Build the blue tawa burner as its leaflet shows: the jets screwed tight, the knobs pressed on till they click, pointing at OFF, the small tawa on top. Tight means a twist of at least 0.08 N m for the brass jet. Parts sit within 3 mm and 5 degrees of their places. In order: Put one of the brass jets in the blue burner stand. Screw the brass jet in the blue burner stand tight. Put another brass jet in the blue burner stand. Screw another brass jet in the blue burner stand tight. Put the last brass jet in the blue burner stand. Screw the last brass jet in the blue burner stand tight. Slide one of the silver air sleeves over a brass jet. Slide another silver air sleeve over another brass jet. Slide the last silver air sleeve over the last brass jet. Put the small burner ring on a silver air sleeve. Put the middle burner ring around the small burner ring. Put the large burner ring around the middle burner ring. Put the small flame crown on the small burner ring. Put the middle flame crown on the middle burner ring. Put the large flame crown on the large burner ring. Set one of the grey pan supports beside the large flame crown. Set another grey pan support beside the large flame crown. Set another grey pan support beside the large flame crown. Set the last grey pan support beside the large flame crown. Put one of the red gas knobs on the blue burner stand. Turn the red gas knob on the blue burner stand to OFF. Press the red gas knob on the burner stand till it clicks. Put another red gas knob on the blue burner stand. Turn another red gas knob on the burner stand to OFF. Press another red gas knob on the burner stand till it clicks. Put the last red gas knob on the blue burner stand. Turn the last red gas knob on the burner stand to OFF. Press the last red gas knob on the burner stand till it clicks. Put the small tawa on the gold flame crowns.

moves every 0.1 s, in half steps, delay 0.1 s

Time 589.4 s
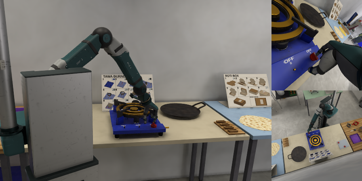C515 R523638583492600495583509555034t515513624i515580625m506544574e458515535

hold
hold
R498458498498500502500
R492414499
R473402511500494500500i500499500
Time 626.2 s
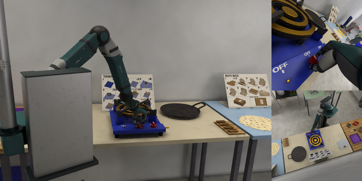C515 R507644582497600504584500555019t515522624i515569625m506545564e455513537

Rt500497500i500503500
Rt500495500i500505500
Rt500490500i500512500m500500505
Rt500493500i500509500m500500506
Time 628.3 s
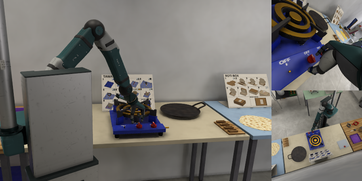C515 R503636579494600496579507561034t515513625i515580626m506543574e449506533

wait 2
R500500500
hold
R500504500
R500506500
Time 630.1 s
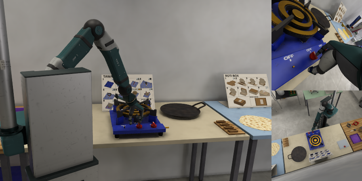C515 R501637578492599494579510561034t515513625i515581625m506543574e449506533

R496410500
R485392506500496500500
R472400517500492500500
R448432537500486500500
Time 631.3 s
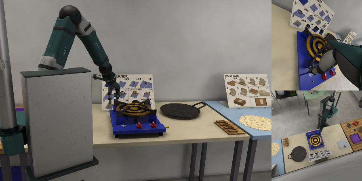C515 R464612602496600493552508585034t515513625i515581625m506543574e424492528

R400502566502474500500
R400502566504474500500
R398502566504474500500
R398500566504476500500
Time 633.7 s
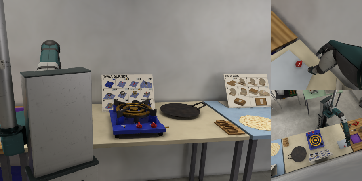C515 R350625679501600499473501596034t515513625i515581625m506543574e383537574

R496602504
R500584500
R502562498
R502534498
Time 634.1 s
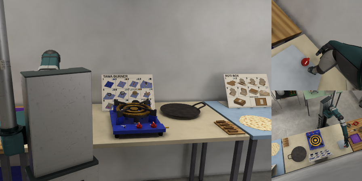C515 R349642679500600499473501596034t515513625i515581625m506543574e382547577

hold
R500500500
hold
R498504502
R489528505
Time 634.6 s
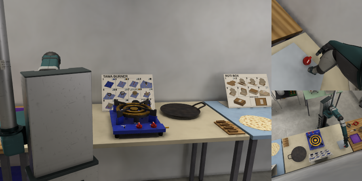C515 R349645679500600500473500596034t515513625i515581625m506543574e382550578

R481550508500498500500
R485554506
R494540501
R500520498
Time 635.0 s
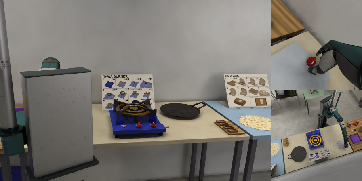C515 R347653680500600499472501596034t515513625i515581625m506543574e380558580

R500506500502500500500
hold
hold
hold
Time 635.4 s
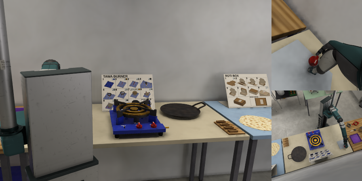C515 R347656680500600500472500596034t515513625i515581625m506543574e380560580

R500498498
hold
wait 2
Rt500505500i500495500
hold
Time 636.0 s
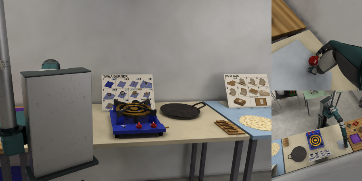C515 R347656680500600500472500596034t515513625i515581625m506543574e380560580

Rt500505500i500495500
Rt500504500i500495500
Rt500504500i500495500
Rt500504500i500495500
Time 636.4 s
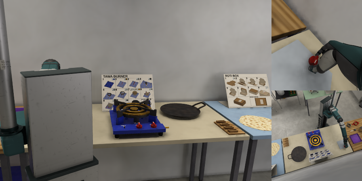C515 R347656680500600500472500596025t515519625i515574625m506543574e380560580

Rt500504500i500495500
Rt500505500i500495500
Rt500501500i500499500
Rt500506499i501494499m500500499
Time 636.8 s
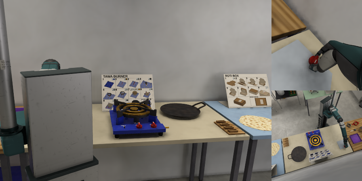C515 R347656680500600500472500596020t515522625i515570626m506543574e380560580

Rt501511497i502489497m500500497
Rt501515496i502485496
Rm500500497
Rt501515497i502485496m500500497
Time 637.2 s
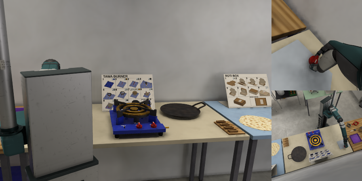C515 R347656680500600500472500596017t516524624i516569625m506543572e380560580

Rt501514497m500500497
Rm500500497
R500500500
R500476500i501485496m500500497
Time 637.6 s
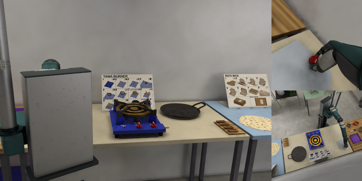C515 R347656680500600500472500596017t516524624i516569625m506543568e380560580

R500434500
R500402500m500500497
R500392498
R502392498
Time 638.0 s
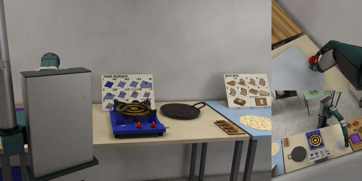C515 R347638680500600500472500596017t516524624i515569625m506543564e381547577

R506394497m500501499
R524406484498502500500
R548428465498506500500
R568454451500508500500
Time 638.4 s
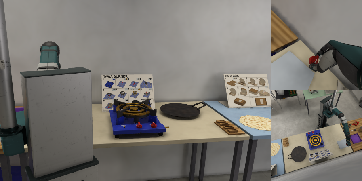C515 R352618676500600500474500596018t516524624i515569625m506544563e384530571

R583478442500510500500
R587496439498512500500
R589500439498512500500
R589502439498512500500
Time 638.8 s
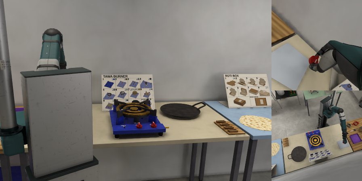C515 R367616665500600501481499598018t516524624i515569625m506544563e390518565

R589502439498514500500
R591502437498514500500
R591500439498514500500
R591500439498516500500
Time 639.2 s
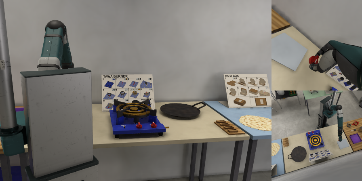C515 R388616650500600500492500600018t516524624i515569625m506544563e400506555

R591500439498516500500
R591500439498516500500
R591500439500518500500
R591500439500518500500
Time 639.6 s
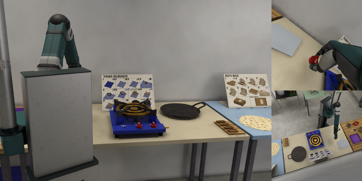C515 R406616637499600500505500600018t516524624i515569625m506544563e406499547

R591500437498518498500
R593500438498520500500
R593500438498522500500
R593500438498522500500
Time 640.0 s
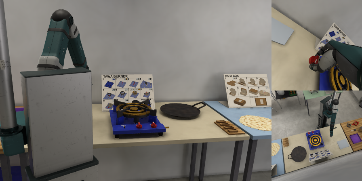C515 R425616623499600500520500598018t516524624i515569625m506544563e412495539

R593500440500522498500
R593502440500524498500
R593500438498524500500
R593500436498526500500
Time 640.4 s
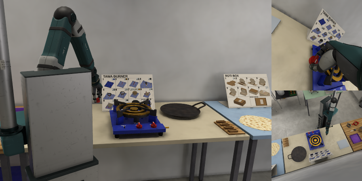C515 R441616612500600500535500594018t516524624i515569625m506544563e416493534

R593500436500526500500
R595500438500526498500
R595500436498526498500
R595500436498526500500
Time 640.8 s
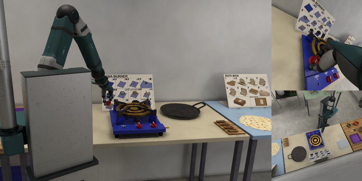C515 R462616597500600500554500584018t516524624i515569625m506544563e422491527

R595500436498528500500
R593506436500526498500
R591518435500526498500
R574542448498520500500
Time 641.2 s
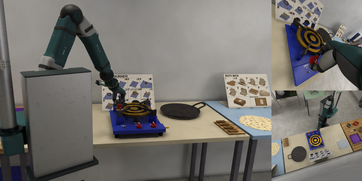C515 R478617586500600500568500574018t516524624i515569625m506544563e427492524

R548570467498512500500
R526580483500506498500
R513568493500502498500
R504544496
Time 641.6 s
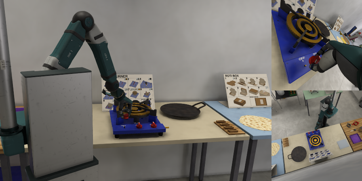C515 R486631580500600500574500568018t516524624i515569625m506544563e438498530

hold
hold
hold
R496508498
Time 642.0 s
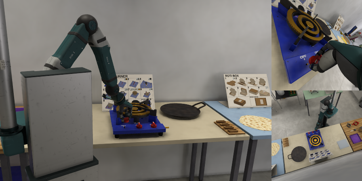C515 R487634579500600500574500568018t516524624i515569625m506544563e442501533

R494518497
R494520497
R494520497
R494520497
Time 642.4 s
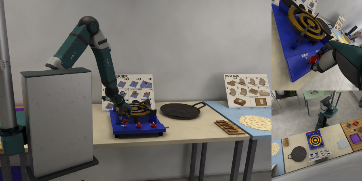C515 R486638579500600500573500568018t516524624i515569625m506544563e444503535

R494518499
R496512500
hold
hold
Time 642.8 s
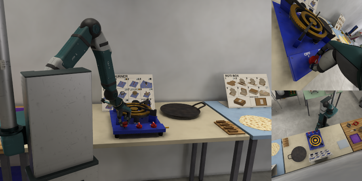C515 R485641579500600500573500568018t516524624i515569625m506544563e445505536

hold
R500502500
R500504502
R500508502
R498510500
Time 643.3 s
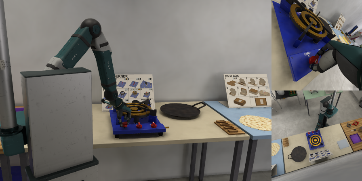C515 R485641579500600500573500568018t516524624i515569625m506544563e445505537

R498510500
R498508500
R498506500
hold
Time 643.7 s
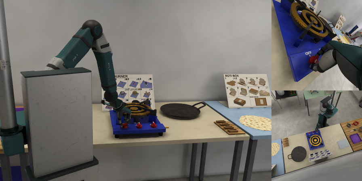C515 R485643579500600500573500568018t516524624i515569625m506544563e446507538

hold
hold
R500502498506512505500
R502502496513524509500
R500502496515528512500
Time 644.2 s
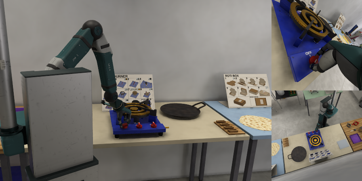C515 R485644579497600503577500564018t516524624i515569625m506544563e447507538

R500500496517528512500
R500500496517528512500
R501502494519528510500
R501502494521528508500
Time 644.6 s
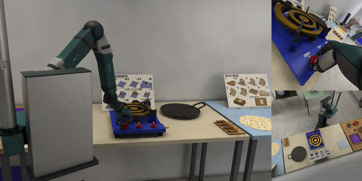C515 R485644579492599515587500549017t515524624i515569625m506544563e448508537

R498502496521528508500
R498500496521526508500
R498502496523526507500
R498502496523526507500
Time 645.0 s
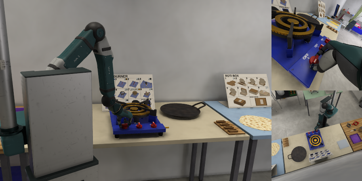C515 R485644578491594534596500527017t515524624i515569625m506544563e450510538

R498502496526524505500
R496504496526524503500
R496504496528522503500
R496504496528522503500
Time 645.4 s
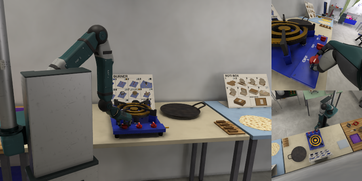C515 R485644578495585552600499510017t515524624i515569625m506544563e454514540

R496504496528520503500
R498504498518512502500
hold
hold
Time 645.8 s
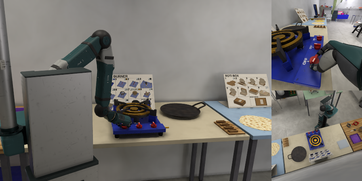C515 R485644578501576565600500498017t515524624i515569625m506544563e456518542

Rt501510498i502489497
Rt500503499i500496499
Rt500499500i500501500
Rt500497500i500503500
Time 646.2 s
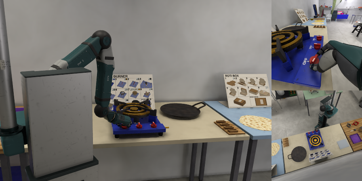C515 R485644578501576565600500498018t515524624i515570625m506544563e456518542

Rt500495500i500504500
Rt500489500i500510500m500499505
Rt500492500m500499507
Ri500505500m500499507
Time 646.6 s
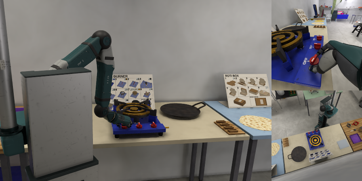C515 R485645578501576565600500498030t515516624i515577625m506544566e456519542

Rm500500506
hold
R500498500498498500500
R500498502488492499500m500500501
